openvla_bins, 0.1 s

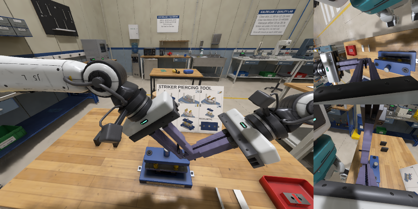R 95 142 302, -76 52 39, 9 -51 86, 5. L 74 127 285, 64 68 35, -76 52 38, 20. Base. Camera 499, 0 -86 -51

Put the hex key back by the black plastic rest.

128 128 128 128 128 128 0 126 126 127 128 128 128 39 128 128 128
